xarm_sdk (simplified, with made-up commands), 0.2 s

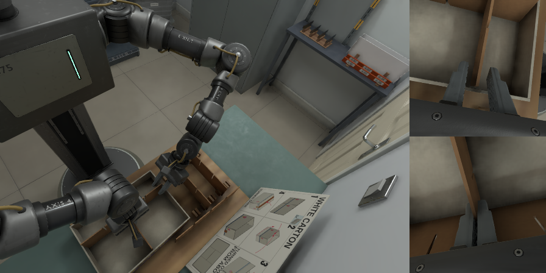R 490 -41 74, 1 0 -100, -5 -100 0, 2. L 459 93 83, -3 -60 -80, -100 5 -1, 26. Base. Camera 675 -67 852, -28 48 -83, 71 69 16
right.set_servo_cartesian([489.6, -41.3, 73.6, -179.8, -0.3, -2.8])
right.set_gripper_position(19)
left.set_servo_cartesian([459.1, 92.6, 82.6, -179.6, -36.9, -93.2])
left.set_gripper_position(204)
base.move(0.0, 0.0, 0.0)

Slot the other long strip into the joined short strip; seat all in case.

right.set_servo_cartesian([489.6, -41.4, 71.9, -179.8, -0.2, -2.8])
right.set_gripper_position(31)
left.set_servo_cartesian([460.3, 99.0, 91.4, -179.6, -36.9, -93.2])
base.move(-0.1, 0.0, 0.0)
